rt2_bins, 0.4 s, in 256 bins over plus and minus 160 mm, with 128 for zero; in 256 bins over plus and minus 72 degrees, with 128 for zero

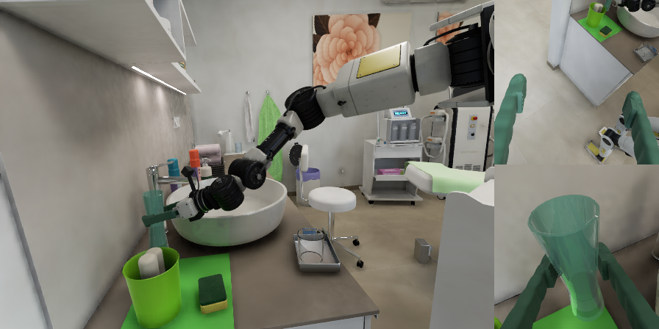R 849 -494 929, 89 -32 -32, -34 -94 0, 44. L 323 458 1273, 50 -64 -58, -74 -67 9, 124. Camera 627 198 1220, -9 -97 -22, -99 11 -7

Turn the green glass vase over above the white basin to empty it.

0 107 102 191 122 112 128 187 128 128 128 128 128 128 0
